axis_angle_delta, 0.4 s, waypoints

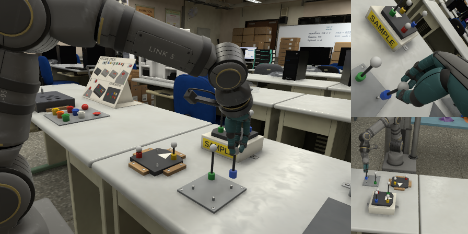R 486 -166 111, 0 0 -100, 99 15 0, 13, tips 12 25 104, 18 52 106, 3 51 105. Base. Camera 34 -434 326, 67 69 -28, 72 -69 2

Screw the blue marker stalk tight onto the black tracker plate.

position: -1.4 3.7 7.3; rotation: 0.00 -0.01 1.00 24.3; gripper: 0.0; thumb: 0.0 0.6 -0.2; index: 0.0 -0.4 -0.1; middle: 0.0 -0.1 -0.1
base: 0.0 0.0 0.0
